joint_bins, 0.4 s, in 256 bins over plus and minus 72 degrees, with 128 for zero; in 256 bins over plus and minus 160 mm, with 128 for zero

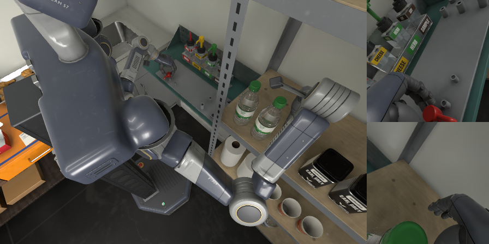R joints 63 69 -42 94 70 -99 -7, 493 -356 1230, 0 0 -100, 94 34 0, 96, tips 15 -12 123, 21 106 124, 4 106 125, -13 107 122, -28 104 102. L joints 19 1 17 107 34 -92 -62, 385 291 941, 0 0 -100, -84 54 -1, 21, tips 15 -28 124, 24 -64 125, 6 -64 125, -10 -40 63, -21 -39 57. Torso joints 716. Base. Camera 59 -432 1744, 23 43 -87, 82 -57 -7

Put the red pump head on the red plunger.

128 128 128 128 128 128 128 255 128 128 128 128 128 128 128 128 128 128 128 128 128 128 128 128 153 126 122 123 110 134 15 128 128 128 128 128 128 128 128 128 128 128 126 128 128 126 128 128 128 128
